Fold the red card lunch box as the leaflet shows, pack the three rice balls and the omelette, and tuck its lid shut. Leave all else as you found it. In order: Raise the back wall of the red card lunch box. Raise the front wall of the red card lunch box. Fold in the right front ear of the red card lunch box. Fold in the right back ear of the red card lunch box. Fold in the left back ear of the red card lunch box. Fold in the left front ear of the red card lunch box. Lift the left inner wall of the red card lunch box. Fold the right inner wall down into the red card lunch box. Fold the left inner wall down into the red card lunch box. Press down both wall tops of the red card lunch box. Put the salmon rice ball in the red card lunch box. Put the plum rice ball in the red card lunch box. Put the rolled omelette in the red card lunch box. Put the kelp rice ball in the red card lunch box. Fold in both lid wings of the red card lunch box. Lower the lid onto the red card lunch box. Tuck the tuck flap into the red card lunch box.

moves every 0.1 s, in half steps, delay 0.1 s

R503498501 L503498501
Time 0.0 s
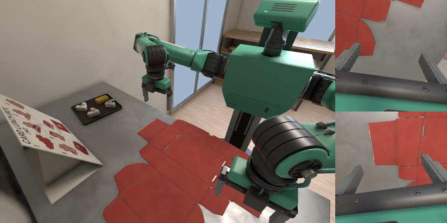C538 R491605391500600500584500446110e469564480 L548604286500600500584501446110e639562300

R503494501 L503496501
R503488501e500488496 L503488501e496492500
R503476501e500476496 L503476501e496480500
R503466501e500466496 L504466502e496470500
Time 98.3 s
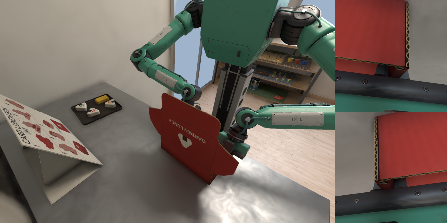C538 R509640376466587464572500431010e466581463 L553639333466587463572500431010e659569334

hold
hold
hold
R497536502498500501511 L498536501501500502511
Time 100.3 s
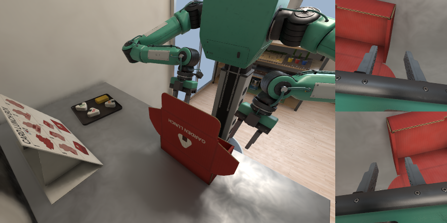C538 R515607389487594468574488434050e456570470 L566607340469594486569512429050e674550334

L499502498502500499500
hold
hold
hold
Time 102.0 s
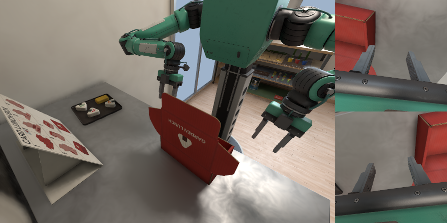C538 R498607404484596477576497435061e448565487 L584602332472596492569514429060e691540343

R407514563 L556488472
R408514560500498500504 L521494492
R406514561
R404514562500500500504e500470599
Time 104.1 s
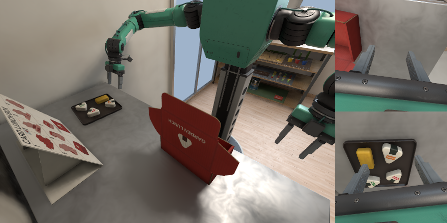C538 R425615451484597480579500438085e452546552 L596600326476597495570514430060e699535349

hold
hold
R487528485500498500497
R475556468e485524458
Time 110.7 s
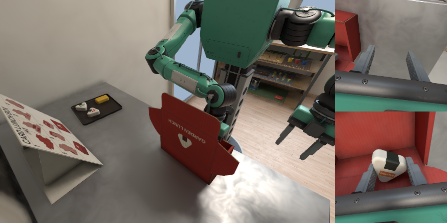C538 R532622339483597481572500431054e492568428 L596600325476597495570514430060e699535349

R498570501
R499558503e514520501
R500548504
R499538503
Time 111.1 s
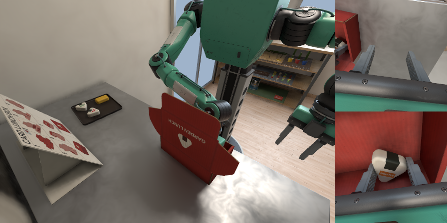C538 R532636338483597481572500431054e495574429 L596600325476597495570514430060e699535349

R501532502500500500516
R501518502
hold
hold
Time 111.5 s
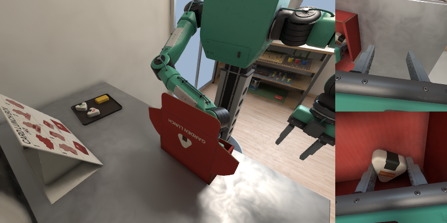C538 R533642338483597481572500431054e498577429 L596600325476597495570514430060e699535349

hold
hold
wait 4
R498496504
hold
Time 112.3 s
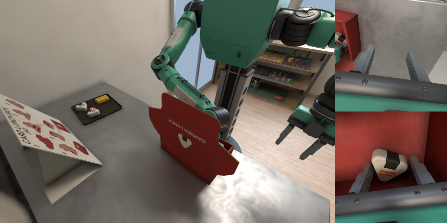C538 R532642338482597481572500431070e497577430 L596600325476597495570514430060e699535349

R498498504
hold
hold
R502468503
R502438503
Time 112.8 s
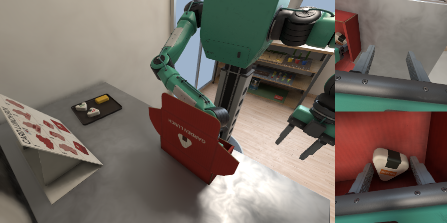C538 R532642338482597481572500431070e497577430 L596600325476597495570514430060e699535349

R499418503
R497412506e483458487
R486416515
R473428529500502500503
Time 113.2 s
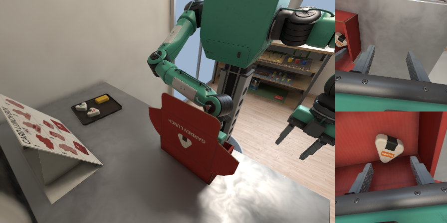C538 R532624339483597481573500431070e491569429 L596600325476597495570514430060e699535349

R451458551500504500500
R432482570500504500500
R423494579500504500500e424504565
R422496582500506500500e426500568
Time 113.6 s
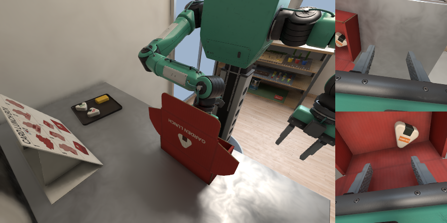C538 R523616348482597481571500430073e481568436 L596600325476597495570514430060e699535349

R422498582
R423500579502504499503
R421498580503506501500
R423498579501506502500e445494580
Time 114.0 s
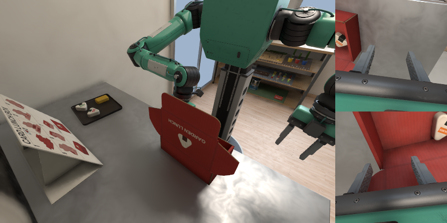C538 R506616365482597482569499427076e465569453 L596600325476597495570514430060e699535349

R424496581500506500500e448490586
R424496581e453492590
R421498580500504500500e458490591
R423498579500506500503
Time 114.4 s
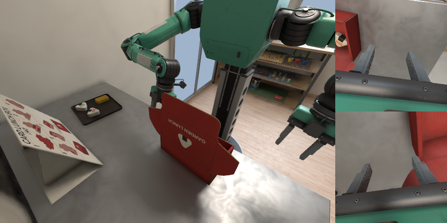C538 R488616385481597483566499425076e452567477 L596600325476597495570514430060e699535349

R421496580500506500500
R420498578502506499500
R416498571
R412498564501504502500e484476581
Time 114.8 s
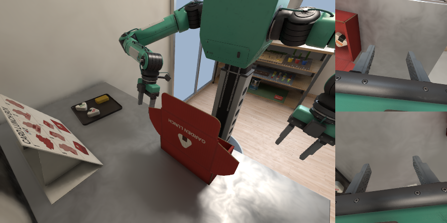C538 R473615399480597483563499422079e447565494 L596600325476597495570514430060e699535349

R410498556501506502500e487474574
R406498550500506500503e492478567
R401500545500504500500e495478559
R398498540500504500500
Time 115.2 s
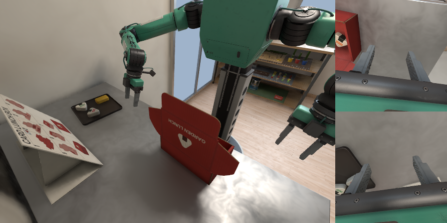C538 R454615412480597485560500420082e444560511 L596600325476597495570514430060e699535349

R396498537500506500500
R396498537500506500500
R396498537
R398498536498504501503
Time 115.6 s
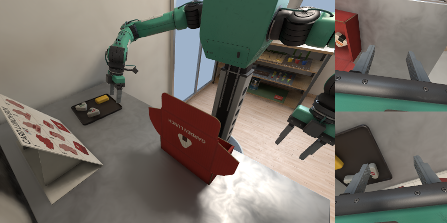C538 R428615421479597486557500418082e444556522 L596600325476597495570514430060e699535349

R398500536499506503500
R403498535501506502500
R441498522e498490501
R480498509
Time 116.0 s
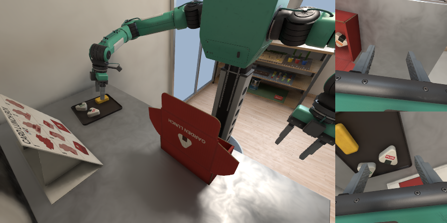C538 R407615428479597486554500416085e444554525 L596600325476597495570514430060e699535349

hold
hold
hold
hold
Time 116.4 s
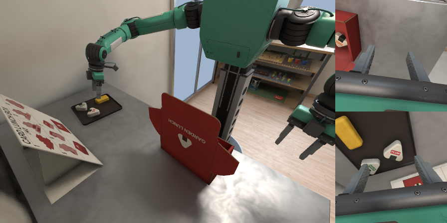C538 R407615429478597486554500416085e444554525 L596600325476597495570514430060e699535349

R503500501
hold
hold
hold
R485528490500502500497
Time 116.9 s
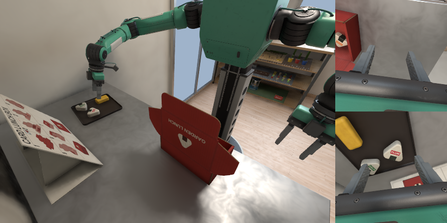C538 R407615428478597486554500416085e444554525 L596600325476597495570514430060e699535349

R466558478500502500496
R460570475500502500497
R465566479
R476560486498500501497
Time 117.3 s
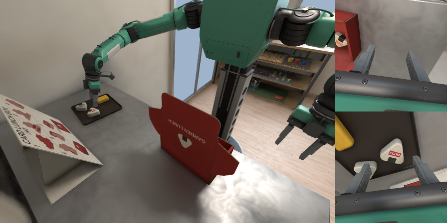C538 R400627424478597487553500415078e444558519 L596600325476597495570514430060e699535349

R483554491
R488552495
R494548497
R497530499500502500500
